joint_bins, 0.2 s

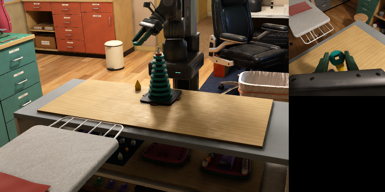R joints -15 16 122 -89 37 -57, 520 -18 292, 66 -44 -60, -55 -83 0, 39. Torso joints 498. Base. Camera 1922 642 662, -84 -38 -38, -40 92 -5

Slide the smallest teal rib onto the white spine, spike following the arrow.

109 118 132 128 118 117 68 128 128 128 128
